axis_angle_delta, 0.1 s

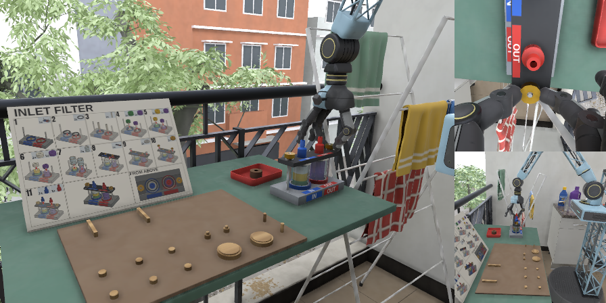R 648 -80 142, -1 0 -100, 99 14 -1, 20, tips 0 -23 175, 30 95 176, 0 21 177, -30 95 176. Base. Camera -64 698 386, 83 -48 -27, -50 -87 2

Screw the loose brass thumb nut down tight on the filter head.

position: 0.0 0.0 0.1; rotation: 0.00 0.00 -1.00 4.0; gripper: 0.6; thumb: 0.0 3.5 -1.8; index: 0.0 0.0 0.0; middle: 0.0 -5.0 -3.1; ring: 0.0 0.0 0.0
base: 0.0 0.0 0.0
